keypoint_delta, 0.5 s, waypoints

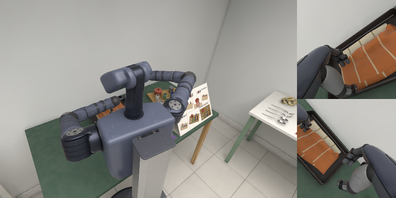R -82 767 1106, -1 100 1, -83 -2 55, 41, tips 15 19 125, 24 75 125, 6 75 125, -10 40 66, -21 39 60. L -255 874 996, -9 99 9, 67 13 -73, 52, tips 15 -11 124, 24 -78 125, 6 -78 125, -10 -40 66, -22 -39 59. Base. Camera 1760, 4 59 80, 100 -7 0

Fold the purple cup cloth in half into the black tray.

R499499499504501499496501504t500500500r500500500l500500499 L558497510499496504526510466t500486499i500507499m500507499r500499499l500500499
